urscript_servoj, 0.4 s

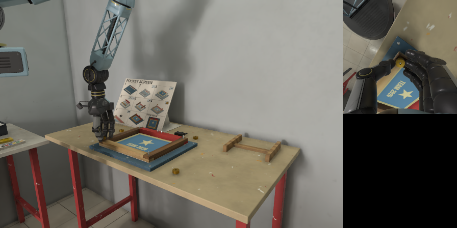R joints 9 63 30 135 61 -30 -105, 430 149 67, 1 1 -100, 60 80 2, 24, tips 0 -24 176, 30 22 178, 0 23 179, -30 21 178. Torso joints 778. Camera 168 -948 433, 48 84 -25, 86 -50 -2
servoj([0.1542, 1.0951, 0.5246, 2.3572, 1.0701, -0.5187, -1.8362])
rq_move(215)
set_thumb([0.000, -0.024, 0.176])
set_index([0.030, 0.022, 0.178])
set_middle([0.000, 0.023, 0.179])
set_ring([-0.030, 0.021, 0.178])
set_torso([0.778])

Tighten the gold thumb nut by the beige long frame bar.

servoj([0.3247, 1.2153, 0.7043, 2.3653, 1.1147, -0.7390, -1.1538])
rq_move(244)
set_thumb([0.000, -0.016, 0.174])
set_index([0.030, 0.019, 0.177])
set_middle([0.000, 0.017, 0.177])
set_ring([-0.030, 0.017, 0.177])
